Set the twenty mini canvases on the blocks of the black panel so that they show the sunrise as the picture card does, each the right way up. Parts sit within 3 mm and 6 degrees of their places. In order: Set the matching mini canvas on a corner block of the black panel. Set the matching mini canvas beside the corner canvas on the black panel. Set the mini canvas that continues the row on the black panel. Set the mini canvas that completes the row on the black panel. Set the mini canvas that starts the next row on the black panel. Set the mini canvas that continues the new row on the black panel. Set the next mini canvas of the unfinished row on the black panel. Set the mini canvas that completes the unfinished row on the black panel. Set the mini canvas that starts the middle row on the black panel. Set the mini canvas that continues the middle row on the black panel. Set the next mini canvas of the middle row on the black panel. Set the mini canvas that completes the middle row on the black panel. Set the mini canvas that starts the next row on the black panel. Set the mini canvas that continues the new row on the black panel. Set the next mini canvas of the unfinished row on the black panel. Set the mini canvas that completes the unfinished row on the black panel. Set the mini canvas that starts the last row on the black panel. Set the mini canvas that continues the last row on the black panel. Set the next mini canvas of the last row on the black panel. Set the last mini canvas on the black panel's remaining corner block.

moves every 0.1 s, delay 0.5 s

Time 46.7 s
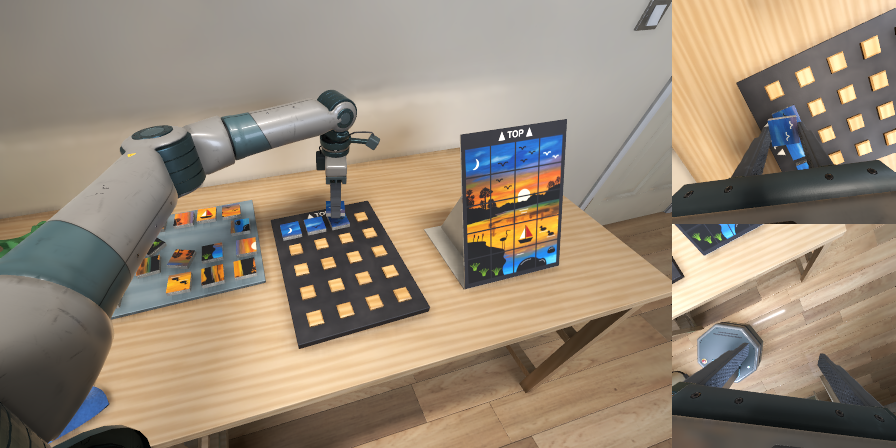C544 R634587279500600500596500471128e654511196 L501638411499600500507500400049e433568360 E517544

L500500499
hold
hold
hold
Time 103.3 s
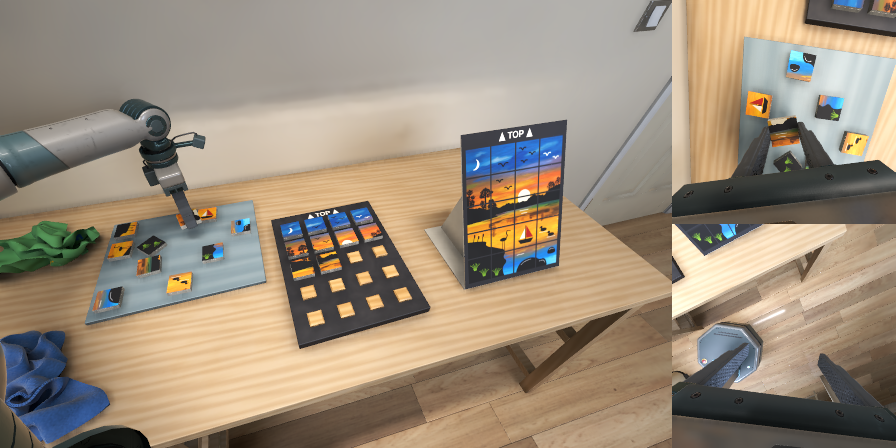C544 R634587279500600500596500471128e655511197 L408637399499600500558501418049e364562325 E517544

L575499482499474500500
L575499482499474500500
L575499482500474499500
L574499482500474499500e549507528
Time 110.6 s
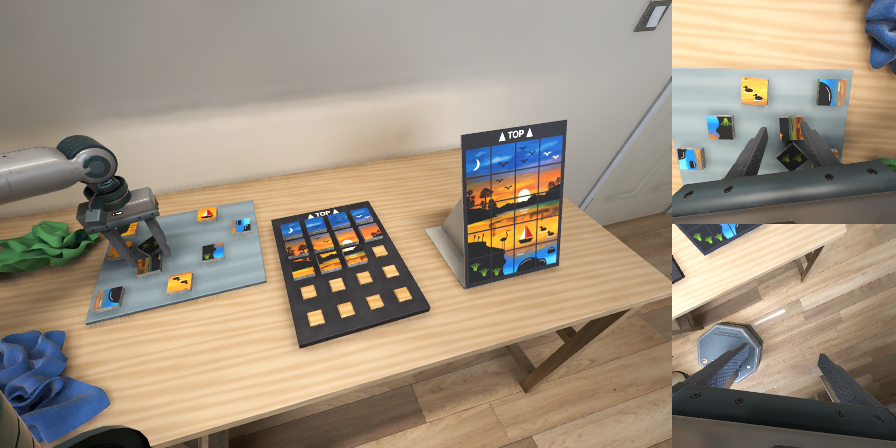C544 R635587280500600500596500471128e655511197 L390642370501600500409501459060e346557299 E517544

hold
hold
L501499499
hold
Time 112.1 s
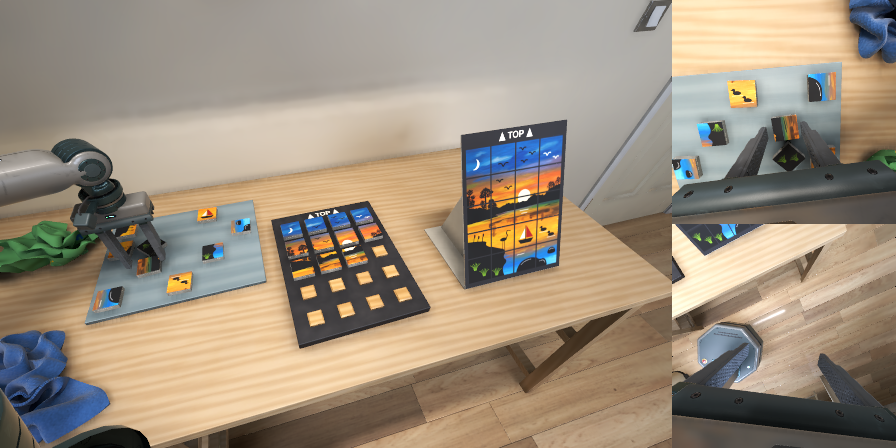C544 R635587279500600500596500471128e655511197 L388643370500600500406500465060e346556298 E517544

L500508499
L500505499
hold
L500501499
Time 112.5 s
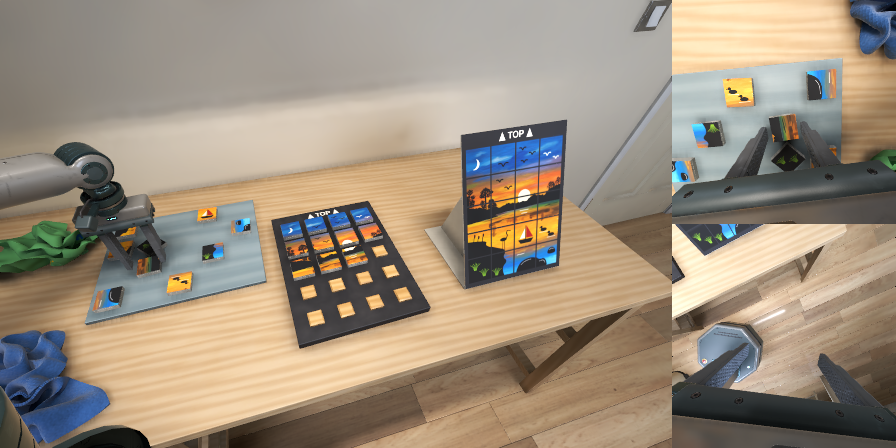C544 R635587279500600500596500471128e655511197 L387645371500600500406500466060e346557299 E517544

hold
L500499499501500500485
hold
hold
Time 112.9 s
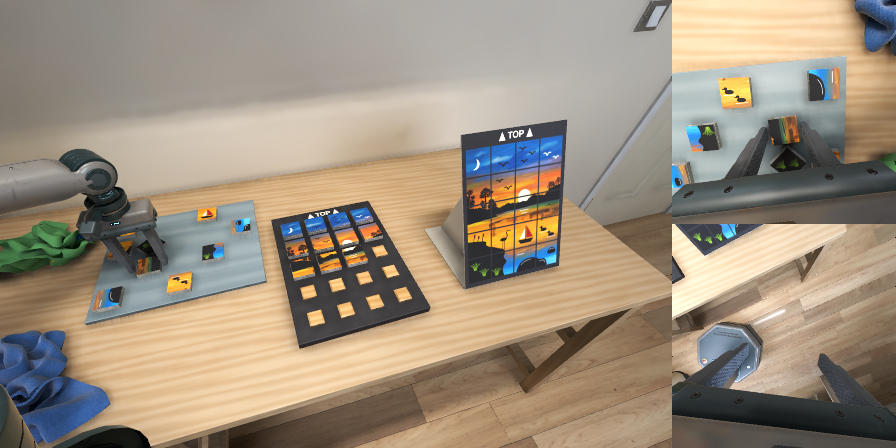C544 R635587279500600500596500471128e655511197 L387648371500600500406500466060e347558300 E517544

L500499500500500500493
L500496500
L500489499
L503482499500499500504
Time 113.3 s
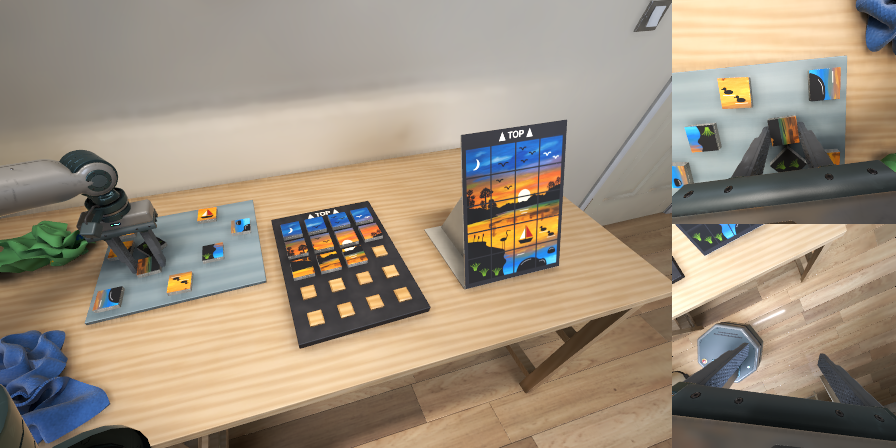C544 R635587279500600500596500471128e655511197 L387649371500600500406500466049e347558300 E517544

L508476499500498500500
L519475501500495500500
L532476502500491500500
L547481503500486500500
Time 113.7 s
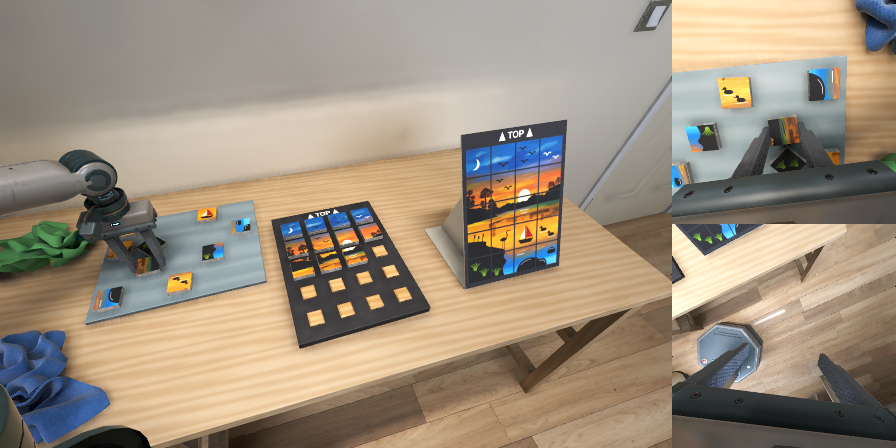C544 R635587279500600500596500471128e655511197 L387648371500600500406500466049e346558299 E517544

L558487503500482500500e518504534
L566492504500479500500
L569496504500478500500
L571498504500478499500
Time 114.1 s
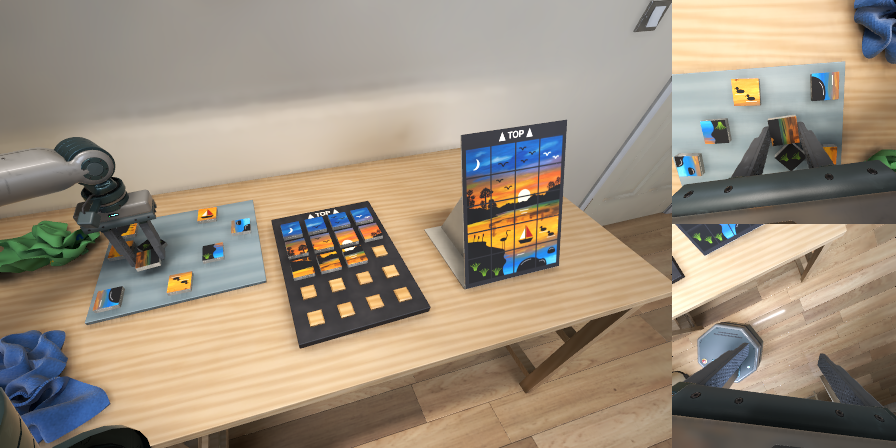C544 R635587280500600500596500471128e655511197 L390641371500600500407500463049e346557299 E517544

L571499504500478499500
L571499504500478499500
L571499504500478499500e541508546
L572499504500478500500e546506547
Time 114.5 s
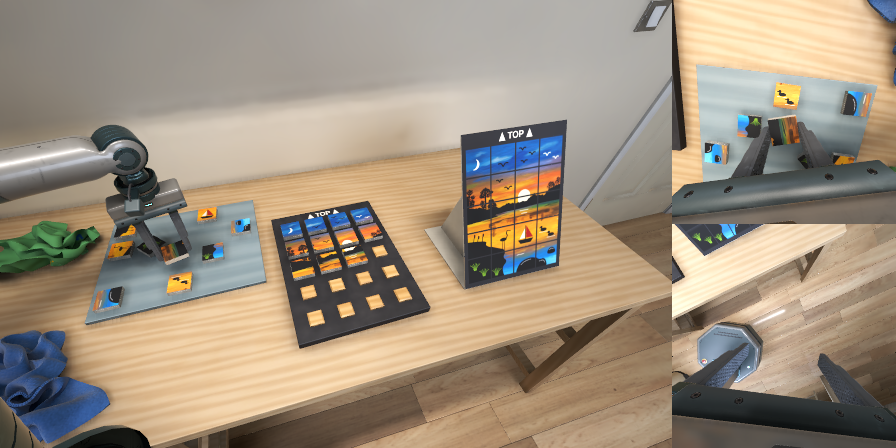C544 R635587280500600500596500471128e655511197 L408637372499600500416500445049e351558308 E517544

L571499504500478500500
L571498505500478500500
L571499504500478499500
L571499504501478499500
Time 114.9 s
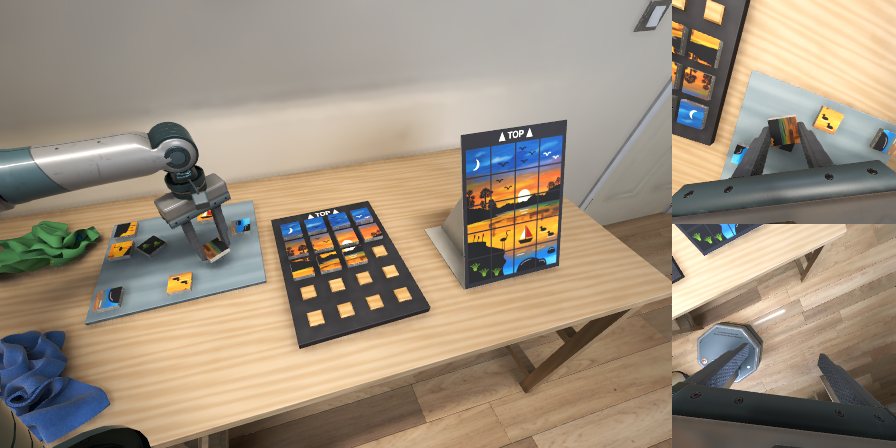C544 R634587279500600500596500471128e655511197 L431637374500600500432500426049e361561322 E517544

L571499504501478499500
L571499504501478500500
L571499504500478500500e566505531
L571499504500478500500
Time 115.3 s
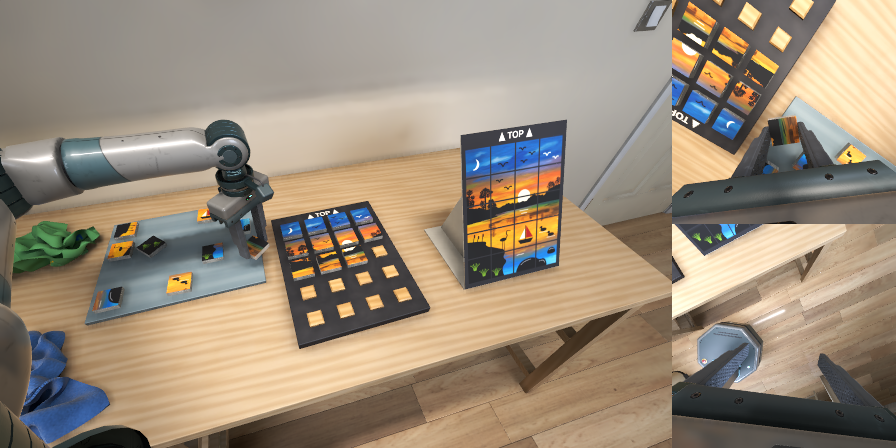C544 R634587279500600500596500471128e655511197 L454637376500600500453500412049e376564337 E517544

L571499505500478499500
L571500504501478499500
L571501504501478499500
L569504504501479500500
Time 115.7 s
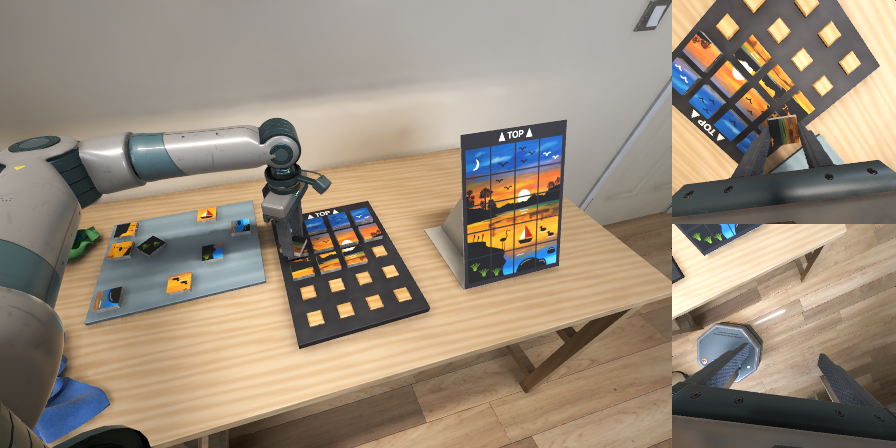C544 R634587279500600500596500471128e655511197 L477637377500600500475500403049e394567349 E517544

L565507504501480500500
L556509503501482499500e559506505
L544509503501486499500
L530507502501490499500
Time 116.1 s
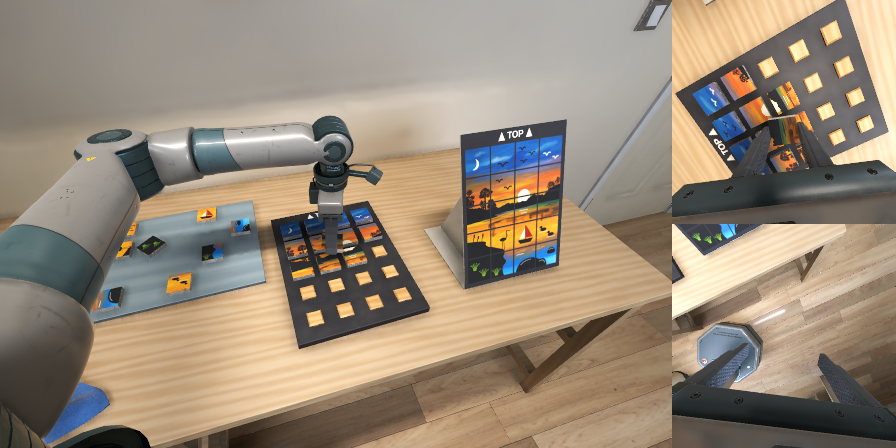C544 R634587279500600500596500471128e654511197 L500637379500600500500500400049e415568357 E517544

hold
L507501500
hold
hold
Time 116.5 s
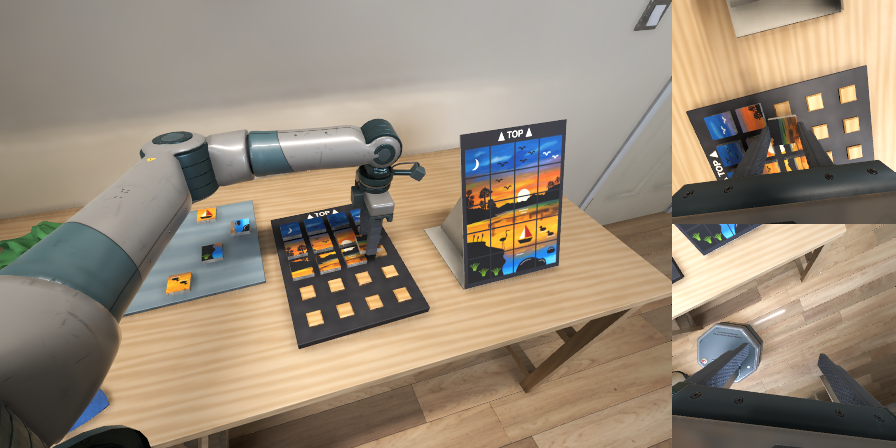C544 R634587279500600500596500471128e654511197 L520640381499600500522500402049e436571360 E517544

hold
L499499499
hold
L498499499
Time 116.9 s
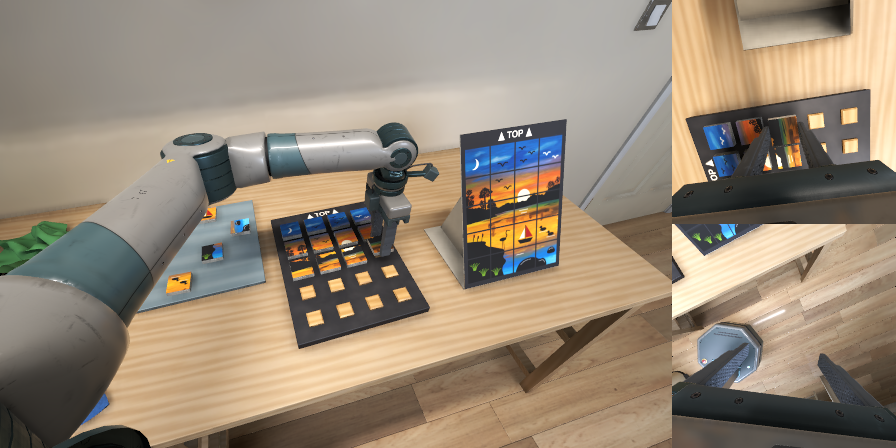C544 R634587279500600500596500471128e654511197 L526641381500600500528500404049e443572360 E517544

hold
hold
L498499500
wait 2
L499505499500499500500
L499511500
L499514499
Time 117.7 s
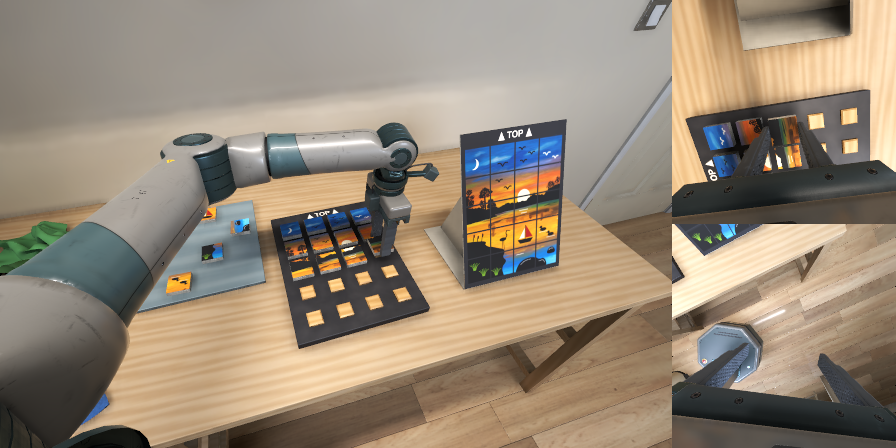C544 R634587279500600500596500471128e654511197 L526641381500600500528500404049e443572360 E517544

L499513500
L499510499
L499507499
L499505499
L499502499500500500510
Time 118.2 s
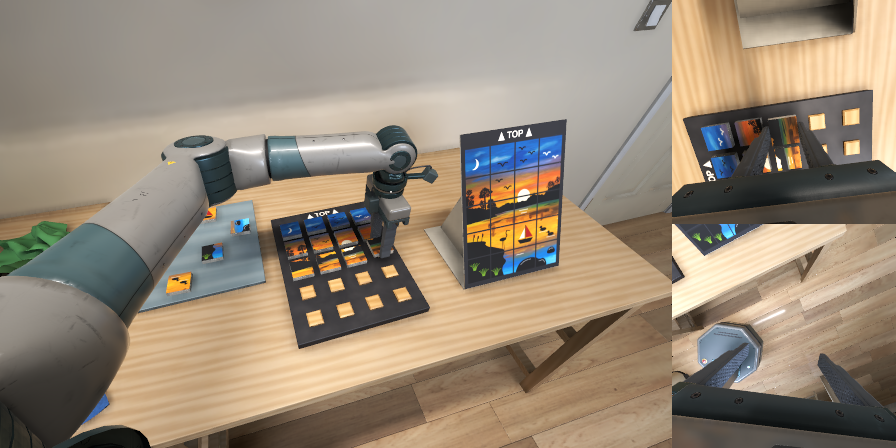C544 R634587279500600500596500471128e654511197 L526643381500600500529500404049e444573360 E517544

L499502499500500500504
L499500500
L499493500
L498485500
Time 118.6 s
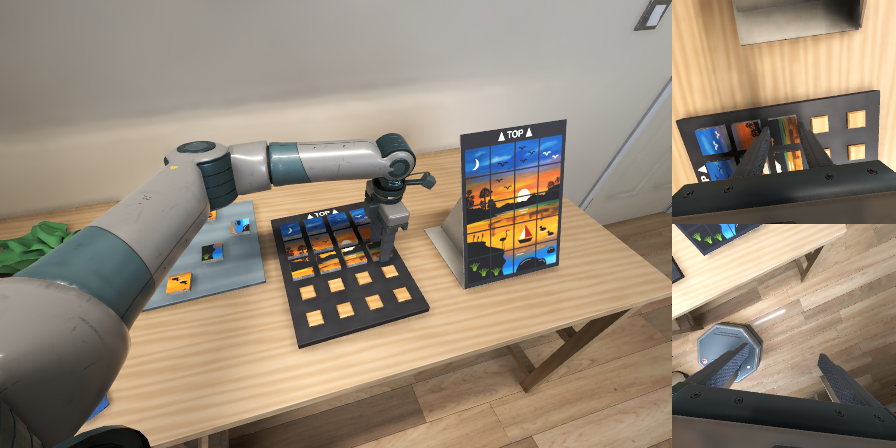C544 R634587279500600500596500471128e654511197 L526647381500600500529500404049e444575360 E517544

L493479500
L485476501
L470478503
L457480504500500500506
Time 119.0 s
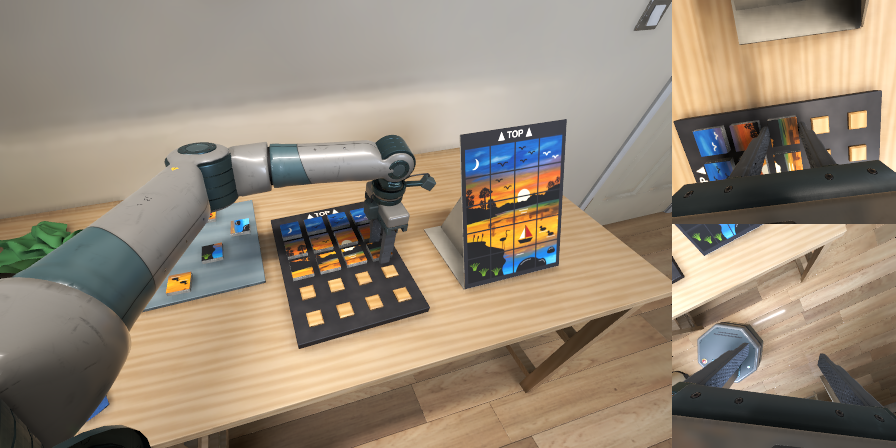C544 R634587279500600500596500471128e654511197 L526648381500600500529500404053e444575359 E517544

L443486506e449490497
L433492506e440492493
L428496507e438493490
L426499507
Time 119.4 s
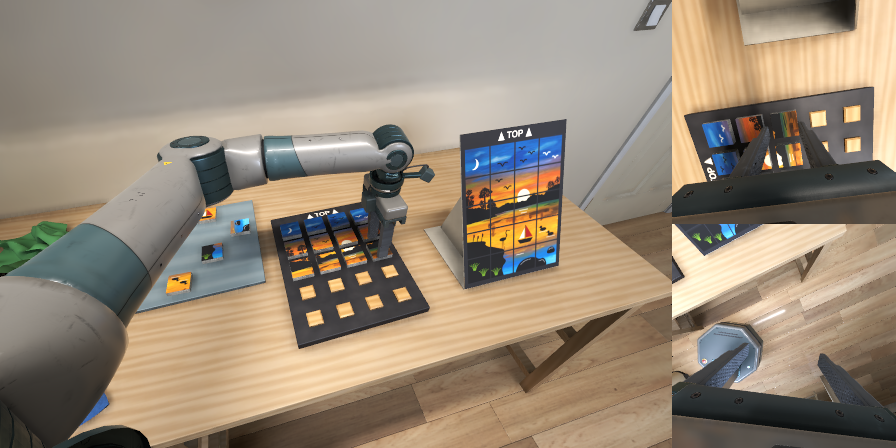C544 R634587279500600500596500471128e654511197 L523641382500600500529500404053e442573360 E517544

L426499508
L426499507
L425499507
L425499507
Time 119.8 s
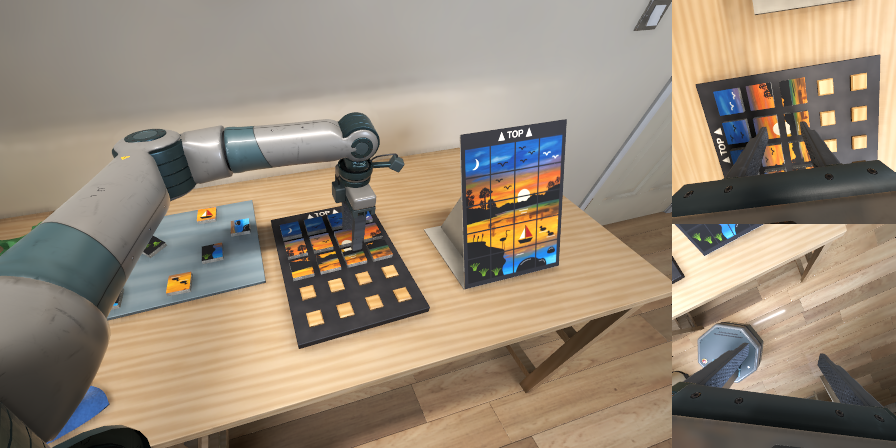C544 R634587279499600500596500471128e654511197 L506637384500600501529501404059e427569359 E517544

L425499508
L425499508e451493473
L425500508499501500500e452491471
L426500507
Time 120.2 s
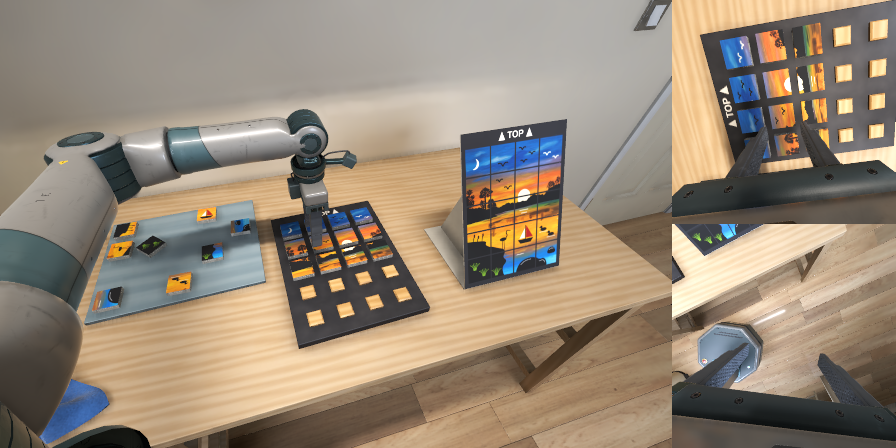C544 R634587279499600500596501471128e654512196 L483637386500600501529501404059e406568354 E517544

L426499508
L426499508
L425499508
L425499507
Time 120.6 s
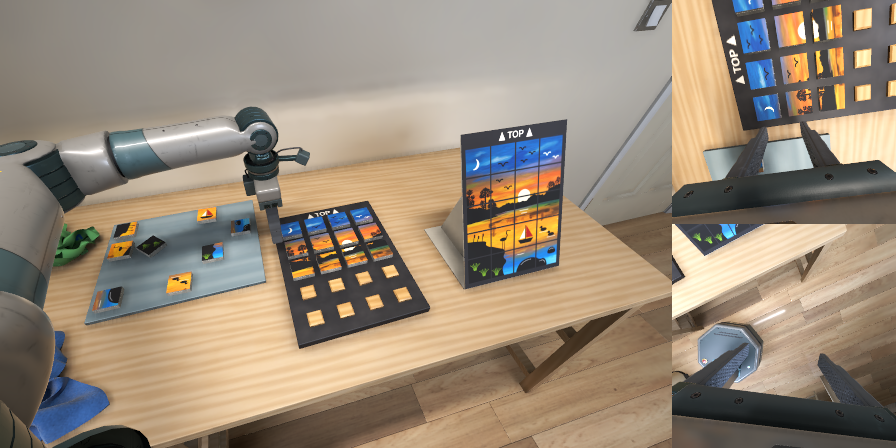C544 R634587279500600500596500471128e655512197 L459637389500600500529500404059e388567345 E517544

L426499507
L426499507e474492473
L426499508e478492476
L426499508501500501500e481493478
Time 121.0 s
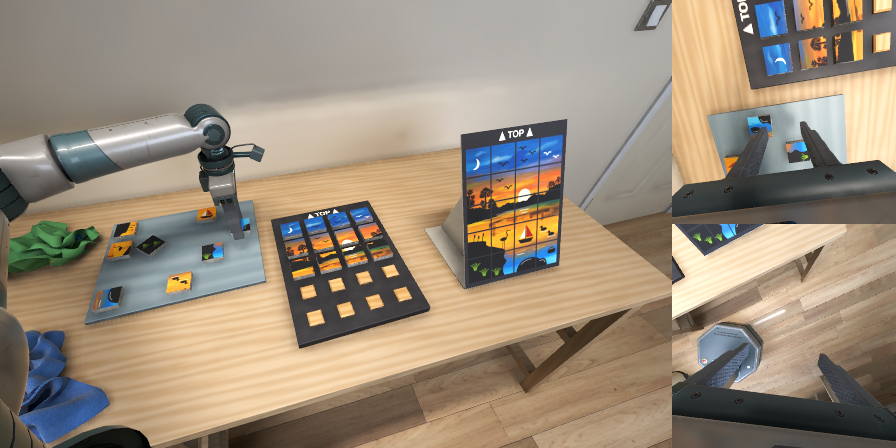C544 R634586279500600500596500471128e655511197 L435637392501600499528499404059e374564335 E517544

L426499508e484495481
L426499507e486497482
L426501507e489497486
L427503507
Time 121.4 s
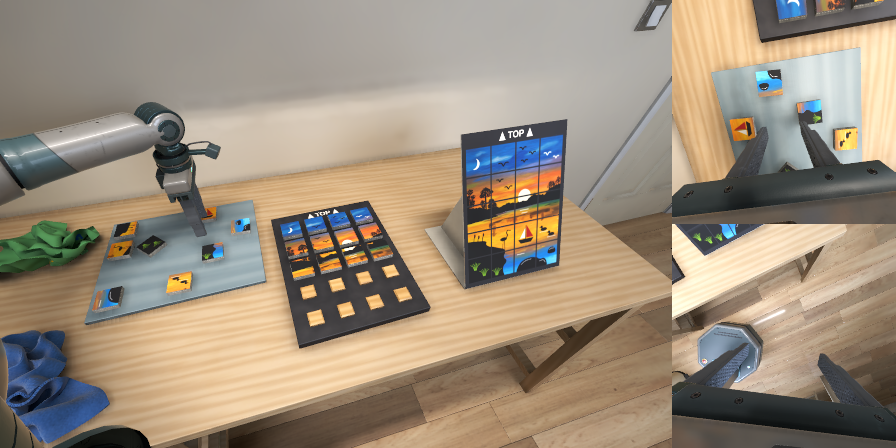C544 R634586279500600500596500471128e655511197 L412637394501600499528499404059e364563326 E517544

L431508507
L437511506
L448514505
L461513504
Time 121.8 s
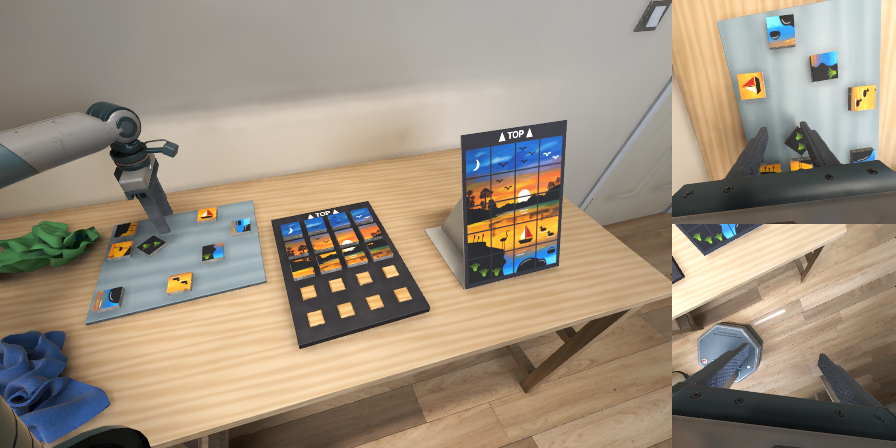C544 R634587279500600500596500471128e655512197 L388637397500600500528500404059e358561319 E517544

L476509502
hold
hold
hold
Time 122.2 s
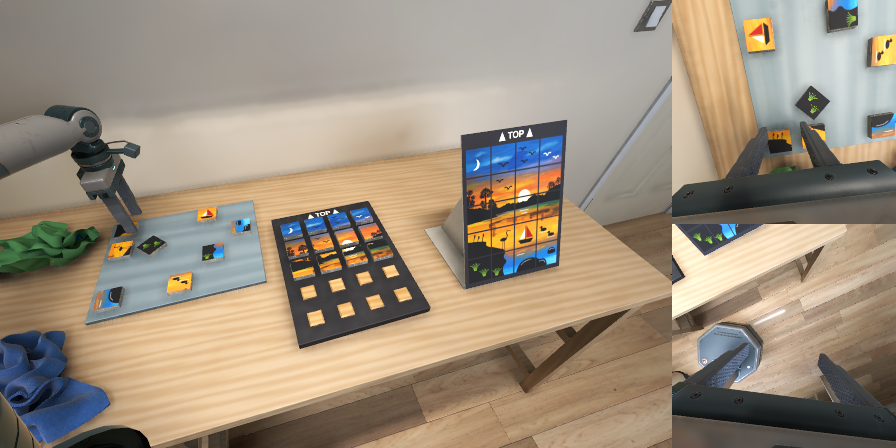C544 R635587279500600500596500471128e655511197 L366640400501600500528499404059e356561316 E517544

hold
hold
hold
hold
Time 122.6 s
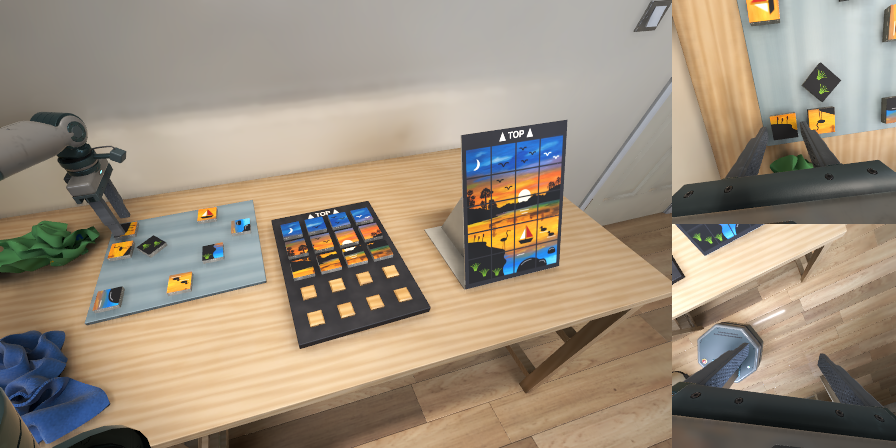C544 R635587279500600500596500471128e655511197 L358643400500600500528500404059e357562316 E517544

L501498499
L502498499
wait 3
L500505499500501500500
L501511498
L501515498
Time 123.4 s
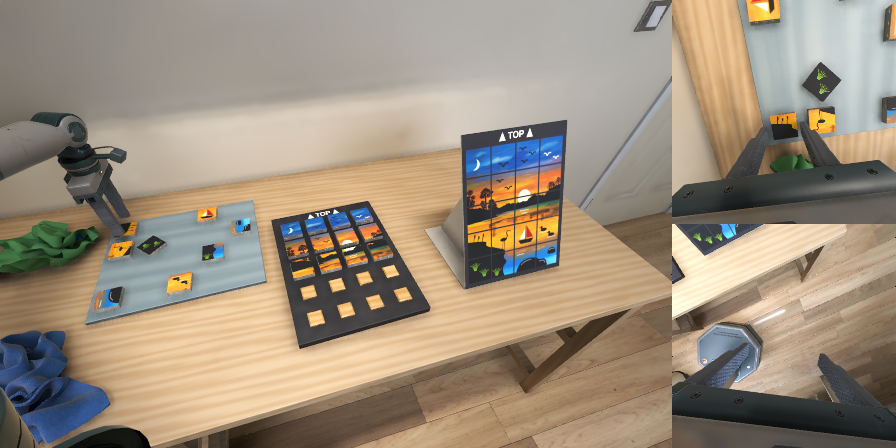C544 R635587279500600500596500471128e655511197 L358643401500600500528500404059e357562316 E517544

L500514498
L500510499
L500506499
hold
hold
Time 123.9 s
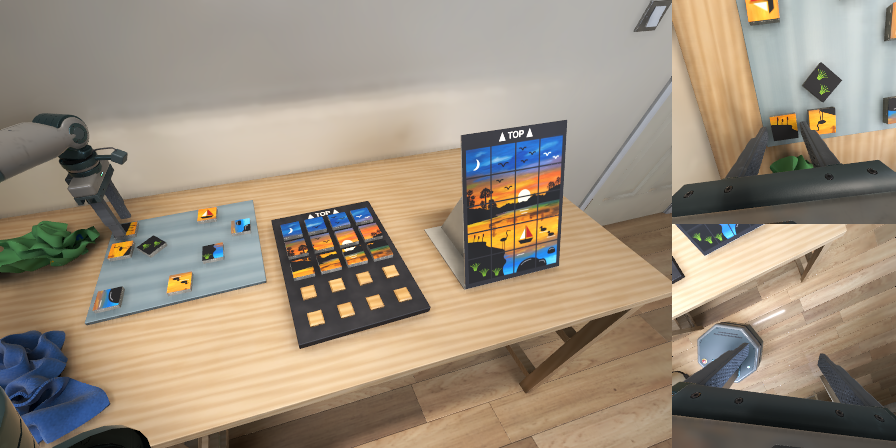C544 R635587279500600500596500471128e655511197 L358645401500600500528500404059e357562317 E517544

hold
L500499499500500500486
hold
L500499499500500500493
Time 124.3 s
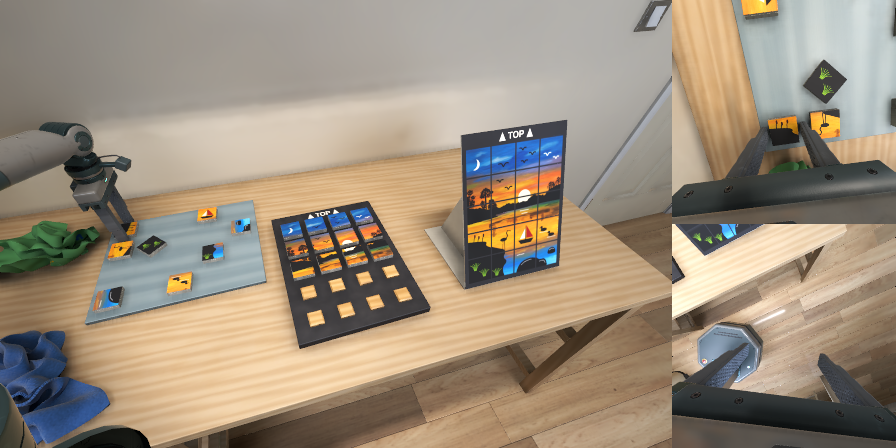C544 R635587279500600500596500471128e655511197 L359649400500600500527500404059e357564317 E517544

hold
L500495499
L500488499500500500504
L503481498500499500500
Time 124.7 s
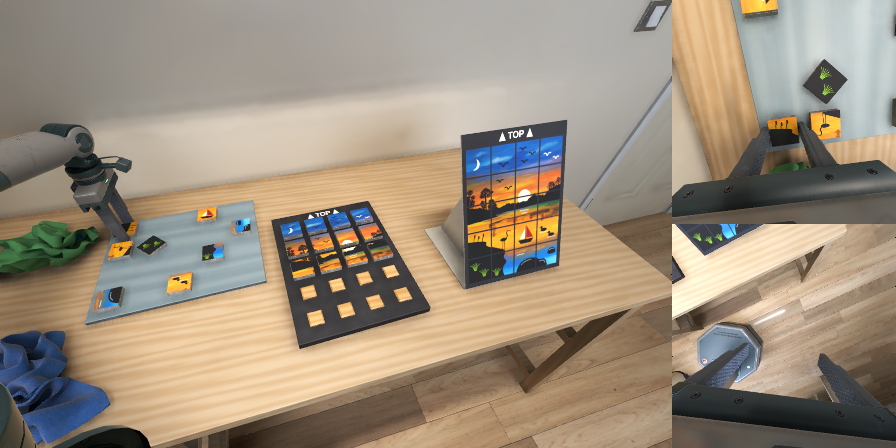C544 R635587279500600500596500471128e655511197 L358649400500600500527500404049e357564317 E517544

L507475497500497500500
L518473493500494500500
L531474487500489500500
L546479481500484500500
L557485476500479500500e493491491
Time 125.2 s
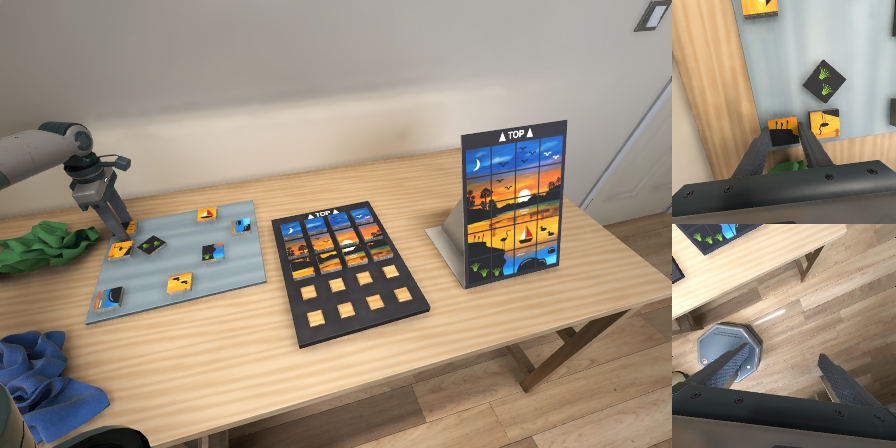C544 R635587279500600500596500471128e655511197 L358648400500600500527500404049e357564317 E517544

L564491474500477499500
L569496472499475499500
L570499471499475499500
L571500470499475499500
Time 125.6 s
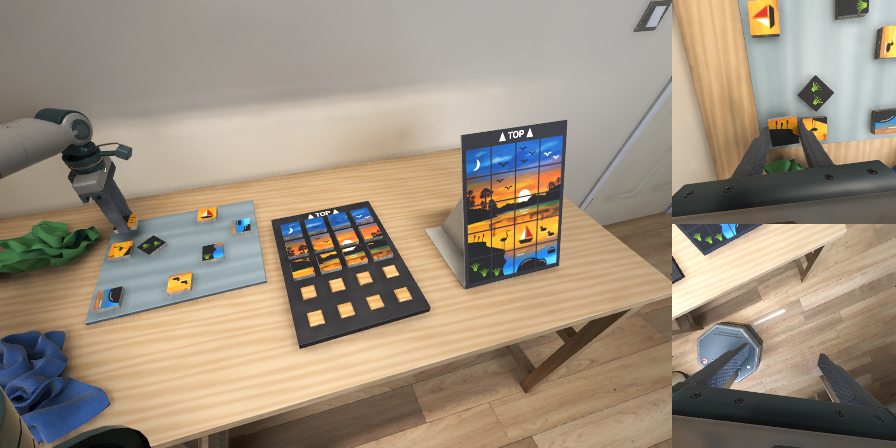C544 R635587279500600500596500471128e655511197 L365640398499600500535500406049e355561314 E517544

L571500470499475499500
L571499470499474499500
L571499471500474499500
L571499471500474499500
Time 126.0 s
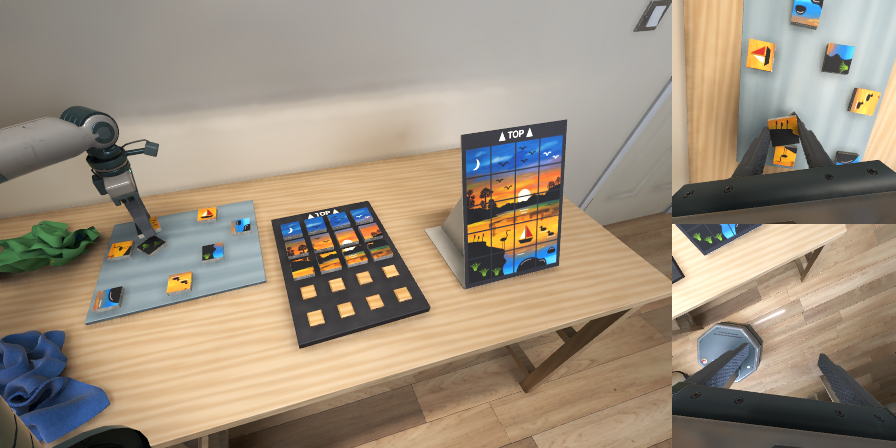C544 R635587279500600500596500471128e655511197 L385637390499600501557501418049e353559312 E517544

L570500471500475499500e520507525
L570500471499475499500e525506530
L570500471499475499500
L570499471499475499500
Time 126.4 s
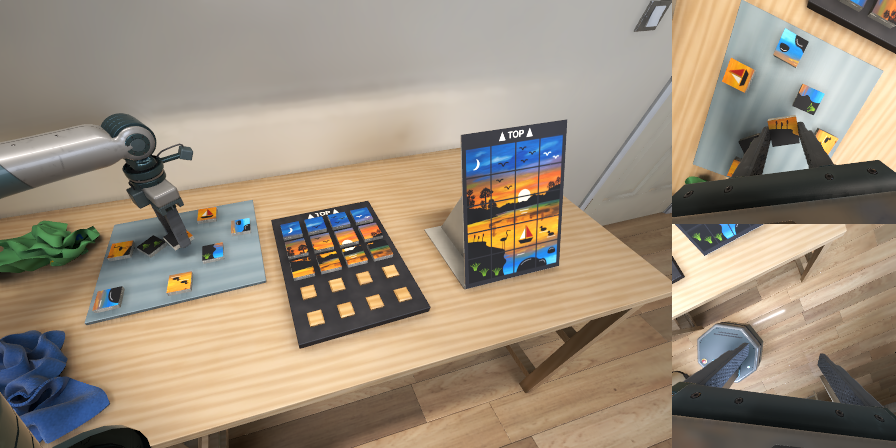C544 R635587279500600500596500471128e655511197 L407637381499600500578501437049e355560314 E517544

L570499471500475499500
L569499471500474499500
L569500471500474499500e547512538
L569500472500474499500
